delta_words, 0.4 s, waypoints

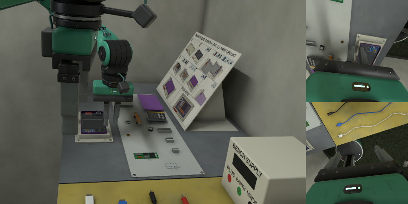R -96 188 451, 0 100 0, 8 0 -100, 110. L -87 403 888, -2 100 5, -98 -1 -20, 16. Base. Camera 451, 3 35 94, 100 -10 0

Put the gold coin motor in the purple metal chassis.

R right 0 L right 51 down 10 away 11 tipnear 3 tipright 1 B500500500
